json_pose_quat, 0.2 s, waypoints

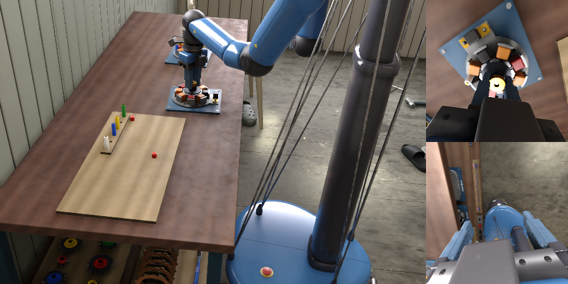R 178 -493 108, 0 0 -100, -94 -33 0, 94. L 445 -118 71, 0 0 -100, 52 85 0, 27. Base. Camera 111 1288 783, 14 -82 -55, -98 -21 5
{"right": {"position": [0.178, -0.493, 0.108], "rotation": [0.001, -0.815, 0.580, 0.001], "gripper": 0.094}, "left": {"position": [0.445, -0.118, 0.071], "rotation": [0.002, -0.272, -0.962, 0.001], "gripper": 0.027}, "base": [0.000, 0.000, 0.000]}

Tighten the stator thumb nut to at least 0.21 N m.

{"left": {"position": [0.445, -0.118, 0.072], "gripper": 0.042}}
